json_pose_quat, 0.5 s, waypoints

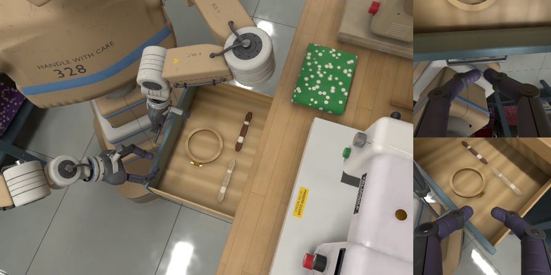R 345 9 173, 5 71 -70, 100 0 7, 23, tips 0 -20 146, 0 20 146. L 220 74 109, -4 -16 -99, 71 -70 9, 3, tips 0 10 146, 0 -10 147. Camera 629 96 1028, -31 8 -95, 42 90 -6
{"right": {"position": [0.345, 0.009, 0.173], "rotation": [0.250, -0.643, -0.660, -0.296], "gripper": 0.023, "thumb": [0.000, -0.020, 0.146], "index": [0.000, 0.020, 0.146]}, "left": {"position": [0.220, 0.074, 0.109], "rotation": [0.068, 0.920, 0.383, -0.048], "gripper": 0.003, "thumb": [0.000, 0.010, 0.146], "index": [0.000, -0.010, 0.147]}}

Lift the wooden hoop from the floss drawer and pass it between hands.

{"right": {"position": [0.348, 0.031, 0.152], "rotation": [0.255, -0.647, -0.655, -0.295]}, "left": {"position": [0.232, 0.078, 0.154], "rotation": [0.078, 0.909, 0.407, -0.054], "gripper": 0.027, "thumb": [0.000, 0.022, 0.146], "index": [0.000, -0.022, 0.147]}}
